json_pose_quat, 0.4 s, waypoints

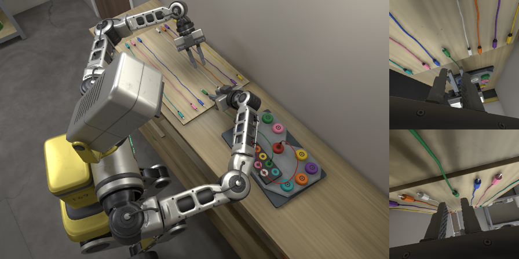R 462 178 55, -23 76 -61, -96 -29 1, 24. L 443 299 117, 15 -63 -77, 93 -17 32, 24. Base. Camera 157 -435 928, 17 48 -86, 94 -35 -1
{"right": {"position": [0.462, 0.178, 0.055], "rotation": [0.262, -0.719, 0.536, 0.357], "gripper": 0.024}, "left": {"position": [0.443, 0.299, 0.117], "rotation": [0.315, 0.754, 0.561, -0.135], "gripper": 0.024}, "base": [0.000, 0.000, 0.000]}

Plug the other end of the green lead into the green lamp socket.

{"right": {"position": [0.445, 0.222, 0.036], "rotation": [0.249, -0.739, 0.507, 0.367]}, "left": {"position": [0.443, 0.299, 0.116]}}
